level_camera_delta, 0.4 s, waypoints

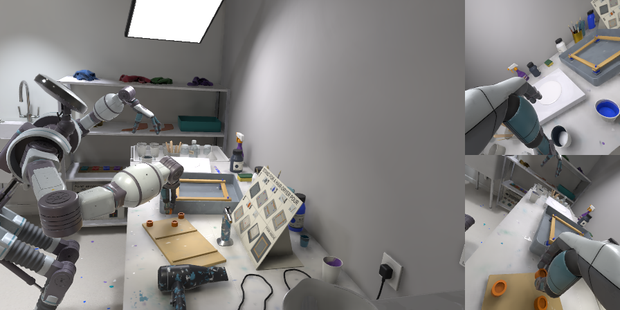R -233 685 1481, 0 100 0, -1 0 100, 19, tips 22 37 153, 31 77 154, 6 76 154. L -498 514 2199, 0 100 1, -99 0 -12, 119, tips 21 14 152, 30 -130 154, 6 -130 154. Base. Camera 1560, 2 27 96, 100 -8 0

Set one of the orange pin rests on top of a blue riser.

R495459576500510500486t500509497i499495499m500496499 L500500500 B500500500
